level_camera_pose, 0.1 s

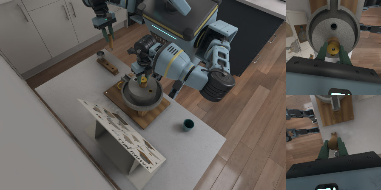R -154 573 768, 19 97 -18, -69 0 -73, 25. L 29 643 543, 0 100 0, 82 0 57, 34. Base. Camera 864, 4 82 57, 100 -4 0
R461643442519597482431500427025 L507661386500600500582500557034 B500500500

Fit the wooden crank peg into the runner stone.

R462643442519597482431500427019 L508661385500600500600500509030
